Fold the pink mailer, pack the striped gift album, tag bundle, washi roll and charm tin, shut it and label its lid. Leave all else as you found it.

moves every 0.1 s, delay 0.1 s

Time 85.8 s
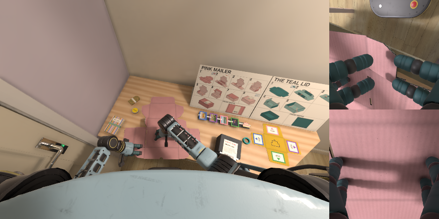C560 R496693310500600501400500500112t519434631i519567630m481566631r481434631e545618255 L452693286542591499409542501024t519519608i519479609m481479609r481519608e414614217 E500560

Rt501506502 L502509500r500502501
L507504500
Ri500501500 L509498500
L509493500
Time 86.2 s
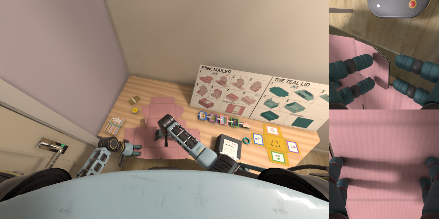C560 R496693310500600501400500500112t519434631i519567631m481566631r481434631e545618255 L451697286542591499409542501025t519520609i519479609m481479609r481520609e415615219 E500560

Rm500496502r500501501 L513486500500500499500e506500495
L520479500500500497500t500501501
L529475499500500494500
Rt500505501r500502500 L537474499500500492500
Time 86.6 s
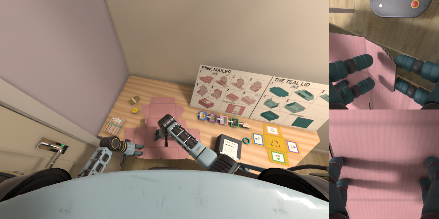C560 R496693310500600501400500500112t519434631i519567631m481566631r481434632e545618255 L455693286543590499410543501025t519521609i519479609m481479609r481520609e416615217 E500560

L543479499500500490500
Ri500501500 L547487499500500490500
Ri500500499 L546500500500500490500e521506504
Ri500499500 L543512500499500490500t500499500
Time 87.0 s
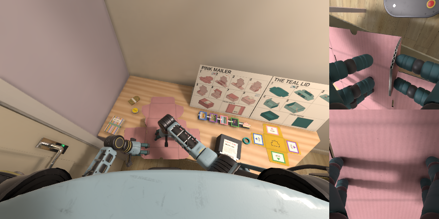C560 R496693310500600501400500500112t518434631i519567631m481566631r481434631e545619255 L467686286551586500414551501026t519521609i519479609m481479609r481520609e419615216 E500560

L535521500500500491500
L526527499500500492500
L516524500500500494500
Rt501504503i500499501 L508517500
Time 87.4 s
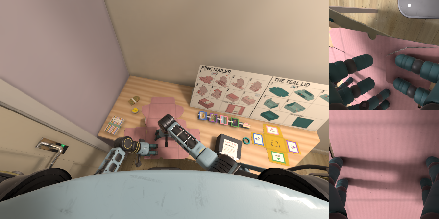C560 R496693310500600501400500500112t518434631i519567630m481566631r481434631e545618255 L479691286559581499419559501025t519520609i519479609m481479609r481520609e425617219 E500560

L502498500500500500500t500501500
L500477500500500504500t500503502r500503502
L494458504500500507500t500504503r500504503e495496488
L485445511500500510500r500502501e491496492
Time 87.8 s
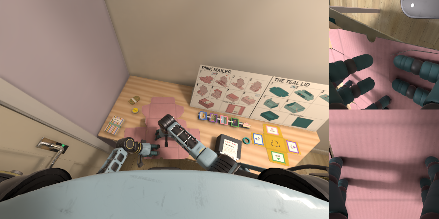C560 R496693310500600501400500500112t519433632i519566631m481566631r481434631e545618255 L480692286560580499420560501024t519519608i519479609m481479609r481519608e426618220 E500560

Rt501505501r500502501e496500497 L473452518500500510500e488498501
L462468523e484500510
L464484521500500504500t500499499
L475494514500500502500
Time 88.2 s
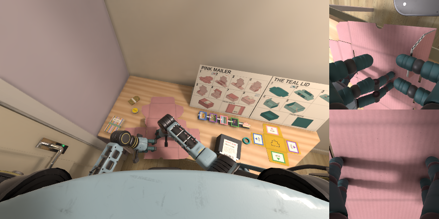C560 R496693310500600500400500500112t519434631i519567631m481566631r481434631e544618255 L474678290552585499415552501026t519522610i519479609m481479609r481521609e423617219 E500560

hold
Ri500498500 L496499502
hold
hold
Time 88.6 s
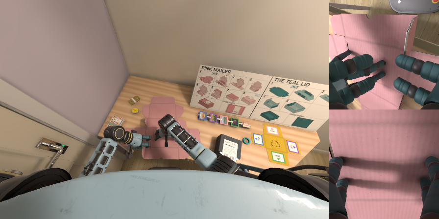C560 R496693310500600500400500500112t519434631i519567631m481566631r481434631e544619254 L467677293551586499414551501025t519521609i519479609m481479609r481521609e420617221 E500560

Rt500505502i500498501
hold
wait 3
L485500508
L469501516500500501500
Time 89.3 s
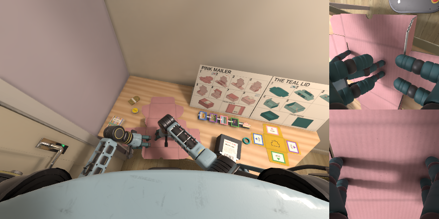C560 R496693310500600501400500500112t518434631i519566631m481566631r481434631e544619254 L467676293551586499414551501025t519521609i519479609m481479609r481521609e420617221 E500560

L453509518500500503500
Rr500503502 L444518516500500504500
Ri500498502m500497501 L440525512500500505500e481497512
L438528510500500505500e483497512
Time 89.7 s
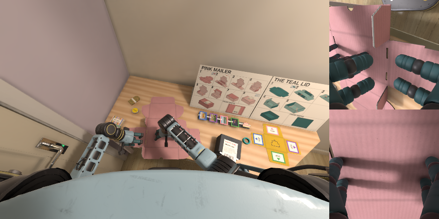C560 R496693310500600501400500500112t518434631i519566631m481566631r481434631e544619254 L453680298549587499413549501025t519521609i519479609m481479609r481521609e415616224 E500560

Rr500503501 L438529510500500506500
L441529509500500506500
L455531506
Ri500497500 L473531503
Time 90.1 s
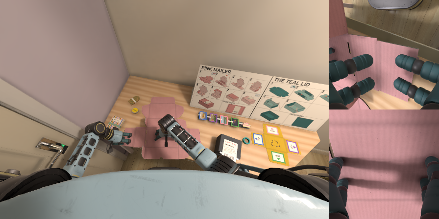C560 R496693310500600500400500500112t518434631i519567632m481566631r481434631e544619254 L435689301544590499410544502025t519521609i519479609m481479609r481521609e410615229 E500560

L489526501
L498519500
L503510500
L506505500
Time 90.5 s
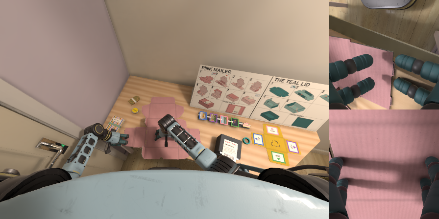C560 R496693310500600500400500501112t518434631i519566631m481566631r481434631e544619254 L430697302543590499410543501025t519521609i519479609m481479609r481521609e409616233 E500560

L508502500
L509501500r500501502
L508501499
Lr500502503
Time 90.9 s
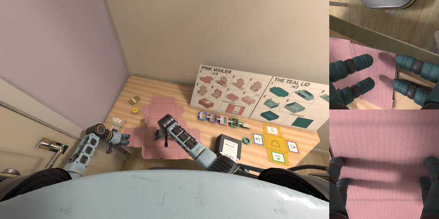C560 R496693310500600501400500501112t518434631i519566631m481566631r481434631e544619254 L432697302542591499409542501025t519521609i519479609m481479609r481519607e410616233 E500560

L505498499
Rt501506501 L505494499r500502503
Rr500504501 L506488499r500502503
L506483499
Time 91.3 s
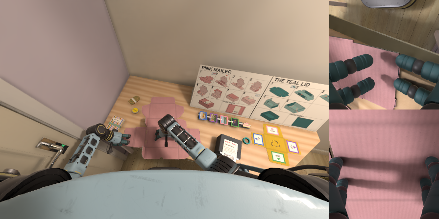C560 R496693310500600501400500501112t519434631i519566631m481566631r481433631e545619254 L432696302542591500409542502026t519521609i519479609m481479609r481522610e410616232 E500560

L509478499
Rt501505502i500497502r500504501 L512476499r500498500
L517475499500500499500t500497499e503500492
Rt501505503m500498501 L518478499500500498500r500496499
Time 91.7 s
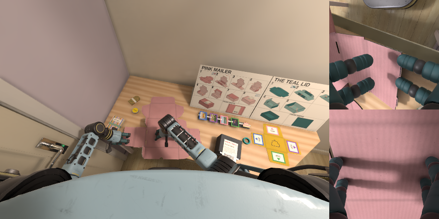C560 R496693310500600501400500500112t519434630i519566631m481566631r481434631e545619254 L434690302542591499409542502028t519523610i519479609m481479609r481524611e409615230 E500560

L504489499t500496499r500496498
Rt500506503 L488505499500500500500r500495498
Ri500497501r500504502 L481525499t500497499
L482537499t500498499r500496498
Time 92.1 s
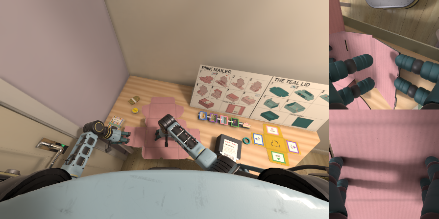C560 R496693310500600500400500501112t519434631i519566631m481566631r481434631e544619254 L434687302542591500409542502025t519520609i519479609m481479609r481521610e409615229 E500560

L490533500t500501500r500499499
L498522500r500501500
L505509500
L509503499
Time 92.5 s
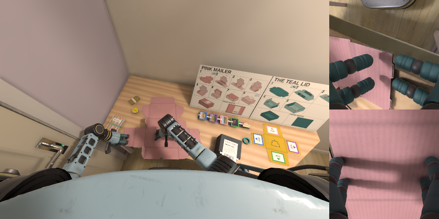C560 R496693310500600500400500501112t519434631i519566631m481566631r481434631e544619254 L430697302542591500409542502025t519520609i519479609m481479609r481519609e409616232 E500560

L511498499
Ri500496501 L511494499
L514488499499500498500r500501501
Rt500505501 L518481499499500497500t500499500
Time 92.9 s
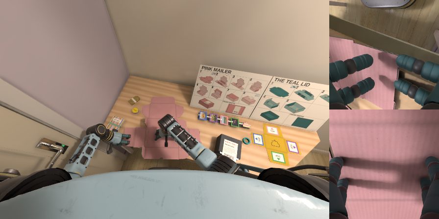C560 R496693310500600500400500501112t519434631i519566631m481566631r481434631e545619254 L433696302542591500409542502027t519522609i519479609m481479609r481522609e410616232 E500560

L522470499499500496500r500498500e503500491
L528461499500500496500t500496499e504500489
L536454499500500495500r500495499
L546451499500500495500t500494499r500494499
